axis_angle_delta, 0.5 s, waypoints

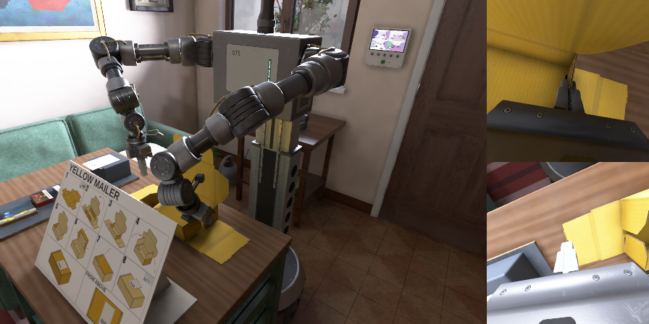R 420 -281 67, -1 11 -99, 15 98 10, 0. L 448 76 33, -59 0 -81, 0 100 0, 3. Base. Camera 997 585 629, -73 -51 -46, -58 81 4

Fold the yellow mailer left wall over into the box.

right position: -0.8 -1.2 -5.9; rotation: -0.74 -0.09 0.67 8.3
left position: -0.2 -0.1 -0.3; rotation: 0.19 -0.82 0.53 0.6; gripper: 0.4
base: 0.0 0.0 0.0
